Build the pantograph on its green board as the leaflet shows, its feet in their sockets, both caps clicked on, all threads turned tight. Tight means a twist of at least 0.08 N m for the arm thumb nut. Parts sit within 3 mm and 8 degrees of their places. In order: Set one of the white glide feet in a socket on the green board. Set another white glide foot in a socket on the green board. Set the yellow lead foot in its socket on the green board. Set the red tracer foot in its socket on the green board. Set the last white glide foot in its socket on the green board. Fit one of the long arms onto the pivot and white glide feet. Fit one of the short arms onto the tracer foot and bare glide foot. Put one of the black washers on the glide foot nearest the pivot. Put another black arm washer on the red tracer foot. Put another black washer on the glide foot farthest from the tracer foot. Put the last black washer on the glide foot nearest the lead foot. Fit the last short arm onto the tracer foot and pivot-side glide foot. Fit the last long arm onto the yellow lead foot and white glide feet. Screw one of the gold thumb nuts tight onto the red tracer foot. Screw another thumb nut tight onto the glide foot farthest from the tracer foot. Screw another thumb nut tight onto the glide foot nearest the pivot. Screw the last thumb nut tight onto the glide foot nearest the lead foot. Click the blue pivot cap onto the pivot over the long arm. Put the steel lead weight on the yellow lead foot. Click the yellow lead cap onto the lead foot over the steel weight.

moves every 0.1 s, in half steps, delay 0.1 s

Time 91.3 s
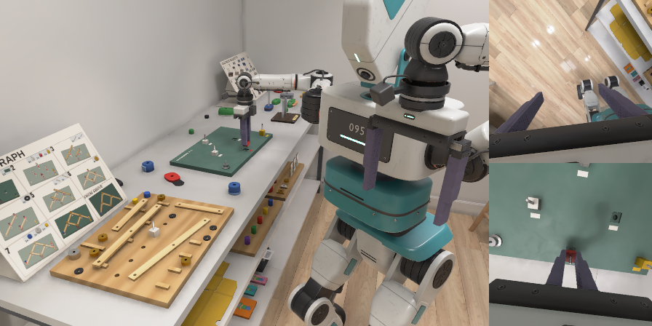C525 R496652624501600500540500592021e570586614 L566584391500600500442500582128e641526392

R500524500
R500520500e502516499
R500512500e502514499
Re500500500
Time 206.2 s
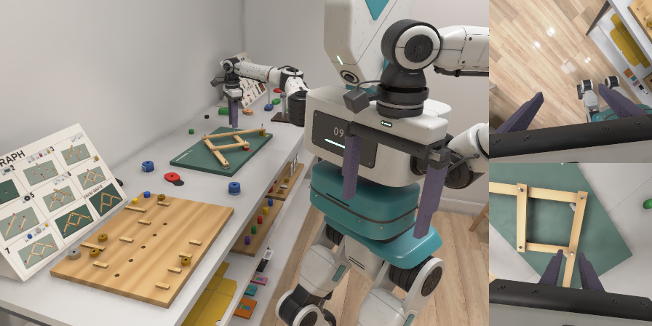C525 R482640653500600500463500593035e541580607 L555584383500600500442500581128e630526383

R462496381500486500500e519508501
R461502375499484498500
R460502373497484499500
R460502373497484499500
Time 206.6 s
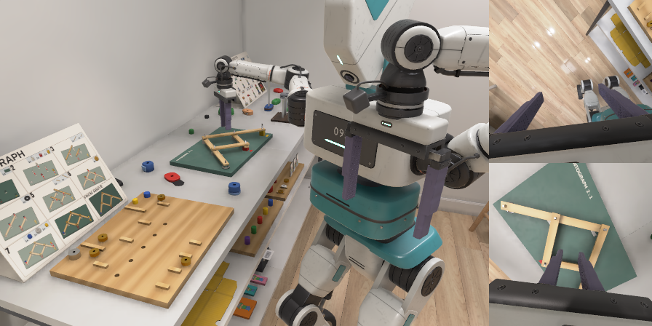C525 R474636629500600501453499588035e545580607 L555584383500600500442500581128e630526383

R460500373498484501500e470506501
R458500374498484501500e456508500
R460502373496484500500e451504498
R464502373497484499500e442504496
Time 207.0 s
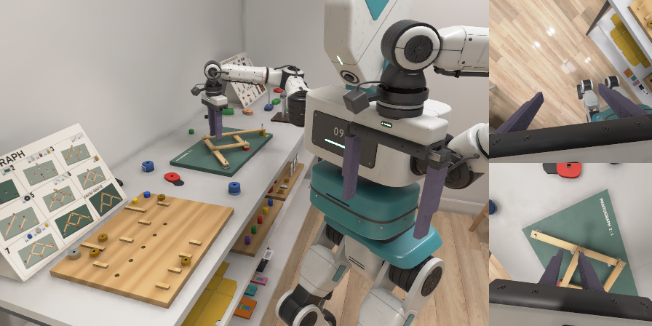C525 R466636602500600502443499582035e540580607 L555584383500600500442500581128e630526383

R469500373498484501500e435502491
R470500372498484501500e429504488
R475502372497484499500
R478500372497484499500
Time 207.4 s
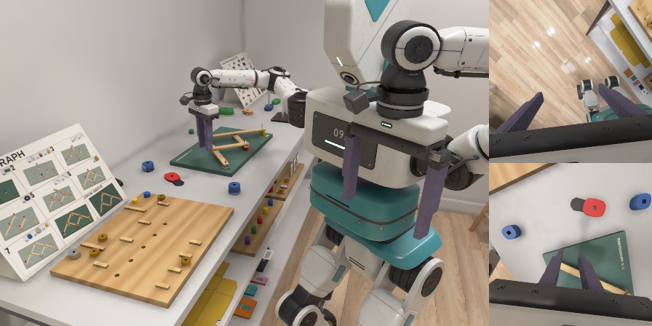C525 R458636574500600501433499574035e525581605 L555584383500600500442500581128e630526384

R484500371497484499500
R488500371498484501500
R491500372498484501500
R494500370498484501500
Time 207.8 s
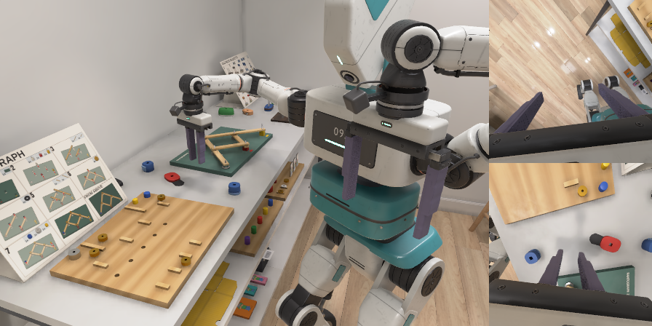C525 R455636545500600501425500566035e506581598 L555584383500600500442500581128e630526383

R499500369500484500500
R502500370500484500500
R504500371498484501500e418508413
R510500372498484501500e429504407
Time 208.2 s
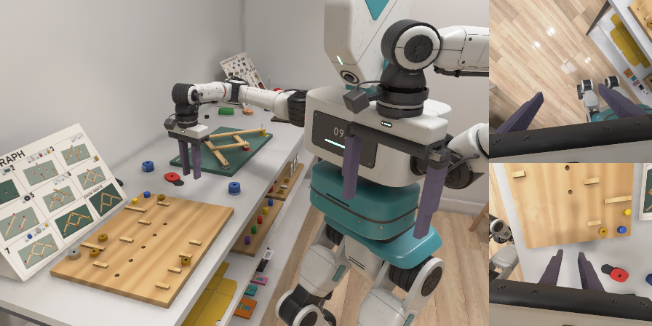C525 R454636516500600501417499556035e485585582 L555584383500600500442500581128e630526383

R512500371497484499500e436504401
R512500371497484499500e444504389
R512500371498484501500e453500386
R512500371498484501500
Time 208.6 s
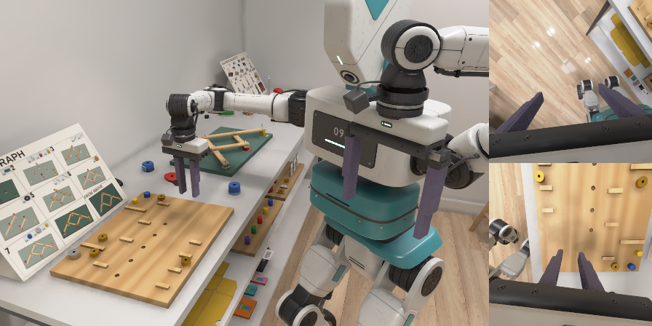C525 R456636488501600501411500545035e470585560 L555584383500600500442500581128e630526383

R512504371498486501500
R512510371498486501500
R508524378498484501500
R504538390498484501500
